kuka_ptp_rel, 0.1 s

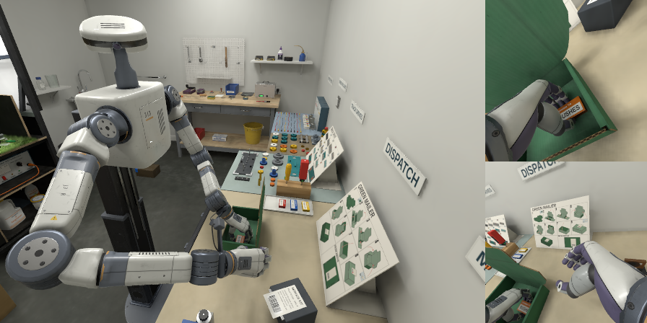R joints 25 63 -47 94 115 -25 4, 542 -246 213, -1 79 -62, 100 1 0, 36, tips 15 21 124, 21 73 125, 4 72 125, -13 73 122, -27 75 109. L joints 22 8 -66 85 -11 -71 69, 459 -39 19, 0 0 -100, -100 0 0, 32, tips 14 -23 124, 21 -69 125, 4 -70 125, -13 -70 122, -28 -67 109. Torso joints 883. Base. Camera 592 -765 812, -15 87 -47, 98 17 1

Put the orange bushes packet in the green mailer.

R: PTP_REL {A1 0.01, A2 0.06, A3 -0.05, A4 0.12, A5 -0.07, A6 0.08, A7 0.10}
R: GRIP(36.7)
L: PTP_REL {A1 -0.03, A2 0.05, A3 0.00, A4 0.10, A5 -0.02, A6 -0.02, A7 0.01}
L: GRIP(17.1)
L: SET_thumb({thumb_x 0.9, thumb_y 5.4, thumb_z 1.2})
L: SET_index({index_x 0.1, index_y -3.3, index_z 1.7})
